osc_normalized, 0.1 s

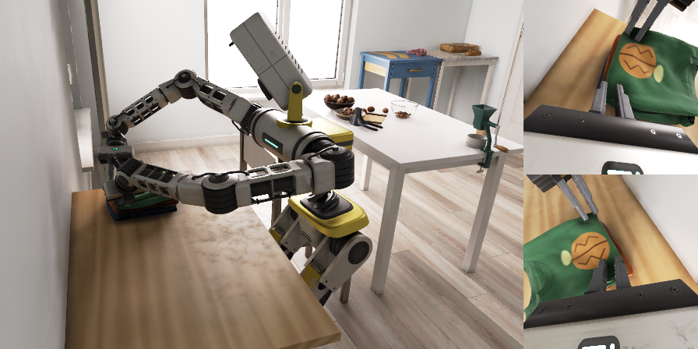R 497 -364 76, 23 70 -68, 95 -32 0, 14. L 511 -229 72, 7 -70 -71, -99 -10 0, 15. Base. Camera 713 1041 710, -44 -80 -41, -88 47 3

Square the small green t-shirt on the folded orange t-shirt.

[0.006, -0.004, 0.053, 0.000, 0.000, 0.000, 0.74, 0.005, -0.002, 0.056, 0.000, 0.000, 0.000, 0.73, 0.000, 0.000, 0.000]
